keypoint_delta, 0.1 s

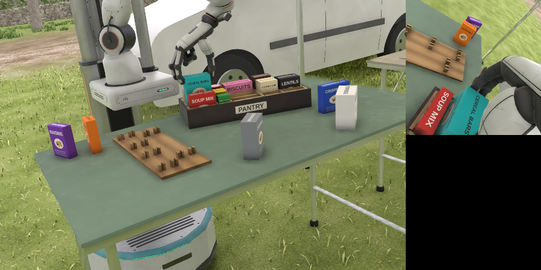R -65 322 1506, 0 100 0, -98 0 -22, 89, tips 21 10 177, 33 120 178, 9 120 178, -14 60 79, -31 60 72. Base. Camera 491, -4 34 94, 99 12 0

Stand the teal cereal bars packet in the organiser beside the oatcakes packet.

R501512500486499497514499504t500518499i499491500m500489498r500500500l501500500 B500500500
